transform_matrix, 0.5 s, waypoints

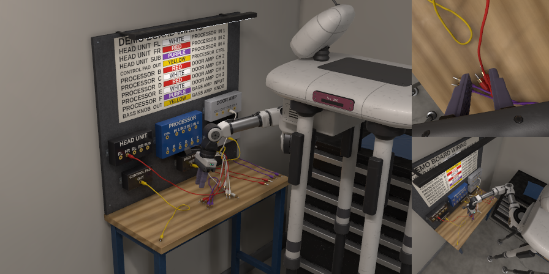R 661 66 91, 8 25 -97, 94 -35 -1, 26. Camera -781 1483 1117, 65 -66 -38, -71 -71 0
matrix: 0.342 0.936 0.078 0.661 0.903 -0.351 0.248 0.066 0.259 -0.014 -0.966 0.091; gripper: 0.026

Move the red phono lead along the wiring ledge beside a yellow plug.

matrix: 0.328 0.941 0.081 0.668 0.908 -0.338 0.248 0.079 0.261 -0.008 -0.965 0.041
